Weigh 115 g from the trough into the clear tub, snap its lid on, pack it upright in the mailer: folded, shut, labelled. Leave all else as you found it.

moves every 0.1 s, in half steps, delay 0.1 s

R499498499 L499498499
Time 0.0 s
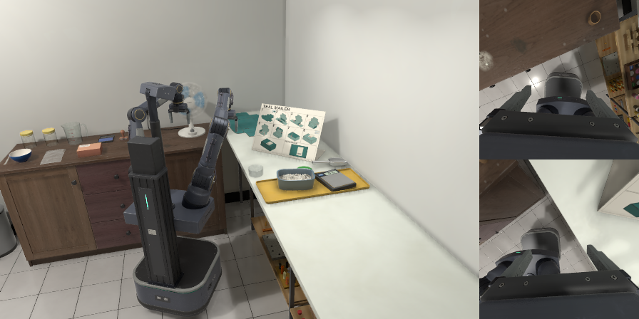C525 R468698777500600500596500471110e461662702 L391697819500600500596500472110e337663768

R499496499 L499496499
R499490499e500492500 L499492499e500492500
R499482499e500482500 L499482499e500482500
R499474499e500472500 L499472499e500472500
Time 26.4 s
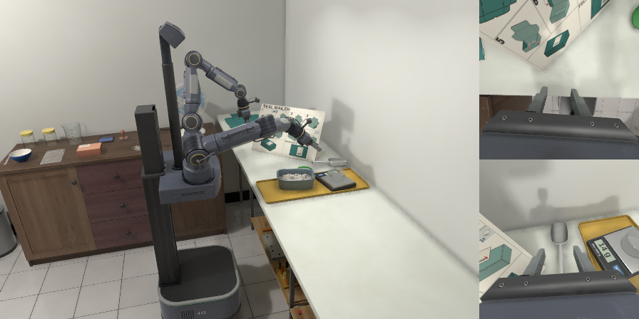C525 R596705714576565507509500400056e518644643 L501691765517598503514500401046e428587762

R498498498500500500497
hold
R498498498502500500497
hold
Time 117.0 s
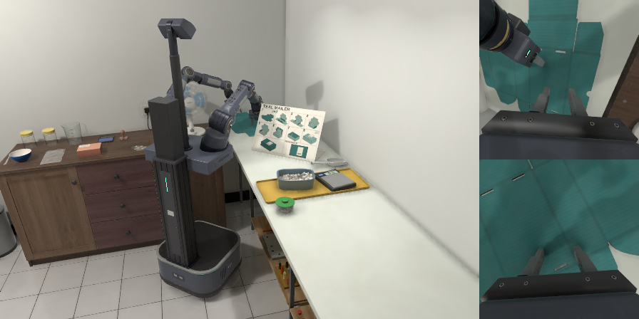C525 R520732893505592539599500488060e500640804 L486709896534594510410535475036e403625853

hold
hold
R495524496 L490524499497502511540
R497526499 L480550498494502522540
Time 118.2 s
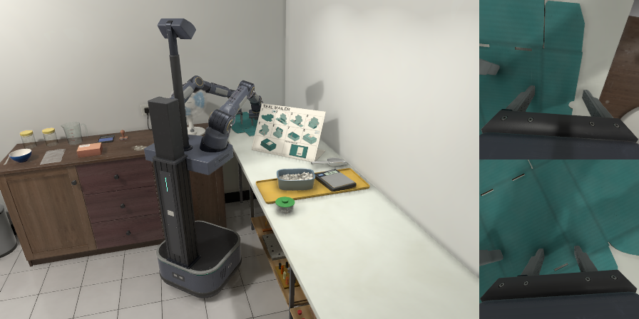C525 R520732894505592539599500488060e500641805 L479732895504600501403504475096e417642854

L520500502
L521500504
L514500501
hold
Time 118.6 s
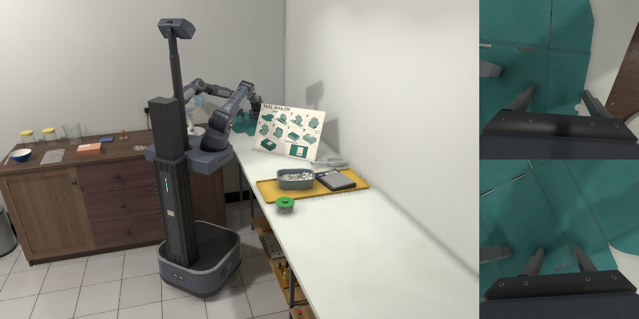C525 R520732894505592539599500488060e500641805 L482733896503600501403503475096e421646853

hold
L504500500
hold
L507498500
L510498501
L510498501
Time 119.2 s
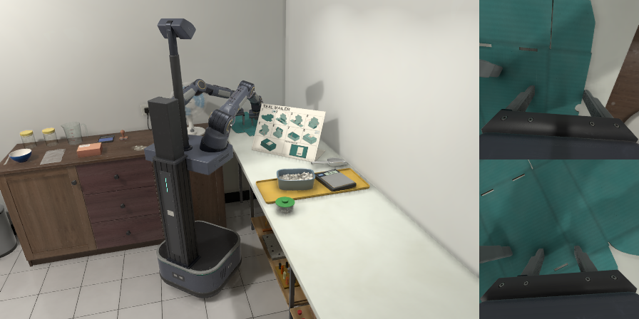C525 R521732894505592539599500488060e500641805 L482733896503600501403503475096e421647853

L509498499
hold
hold
L509488499504500491500
L511474498504500484500
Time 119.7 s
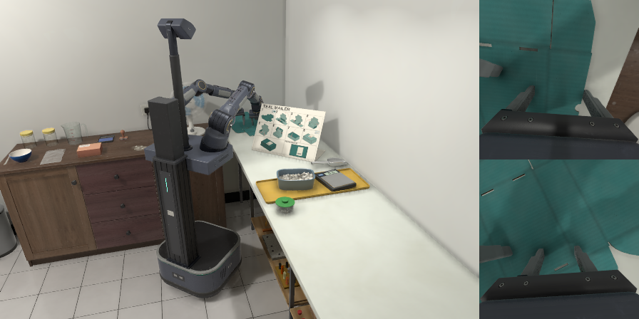C525 R521732894505592539599500488060e500641805 L483733896503600501403503475096e422647853

L512462500505500481500
L514456501502500485500
L520454502503500489500
L527454502502500492500
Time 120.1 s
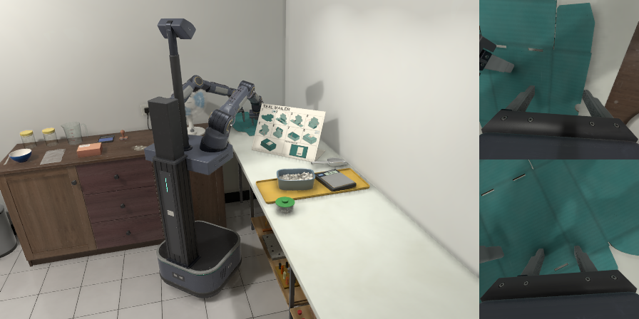C525 R521732894505592539599500487060e500641805 L483727897512599503404512476096e417640854

L525462504501498495500
L522468506501498495500
L514480503
hold
